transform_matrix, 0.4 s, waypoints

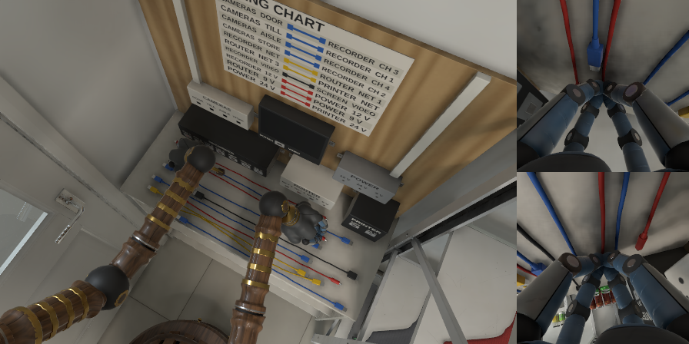R 748 -206 27, 19 -51 -84, 57 -64 52, 0, tips 0 -9 180, 9 0 180, 1 10 180, -8 1 182. L 765 329 27, 16 51 -84, -55 -66 -51, 0, tips 0 9 180, 9 1 181, 0 -10 181, -10 0 181. Base. Camera 409 -166 1264, 33 17 -93, 48 -88 0
right matrix: 0.802 0.567 0.185 0.748 0.572 -0.641 -0.512 -0.206 -0.172 0.517 -0.839 0.027; gripper: 0.000; thumb: 0.000 -0.009 0.180; index: 0.009 0.000 0.180; middle: 0.001 0.010 0.180; ring: -0.008 0.001 0.182
left matrix: 0.820 -0.548 0.164 0.765 -0.545 -0.663 0.513 0.329 -0.173 -0.511 -0.842 0.027; gripper: 0.000; thumb: 0.000 0.009 0.180; index: 0.009 0.001 0.181; middle: 0.000 -0.010 0.181; ring: -0.010 0.000 0.181
base: 0.000 0.000 0.000

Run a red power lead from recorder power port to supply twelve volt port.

right matrix: 0.803 0.567 0.185 0.748 0.571 -0.641 -0.513 -0.207 -0.172 0.517 -0.839 0.027; thumb: 0.000 0.019 0.160; index: -0.031 0.000 0.148; middle: 0.000 -0.031 0.147; ring: 0.034 0.000 0.148
left matrix: 0.821 -0.547 0.164 0.765 -0.545 -0.663 0.514 0.329 -0.173 -0.511 -0.842 0.027; thumb: 0.000 -0.013 0.166; index: -0.022 0.000 0.160; middle: 0.000 0.023 0.158; ring: 0.022 0.000 0.158
